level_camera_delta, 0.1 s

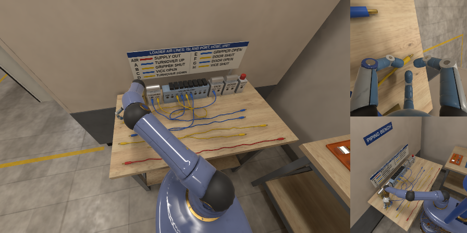R -322 675 506, -48 83 -28, -79 -27 55, 24, tips 0 -20 132, 17 10 133, -17 10 133. Base. Head -12 52. Camera 709, 0 79 62, 100 0 0

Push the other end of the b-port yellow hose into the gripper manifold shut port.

R498512499500501499501t500500500i500500500m500500500 B500500500
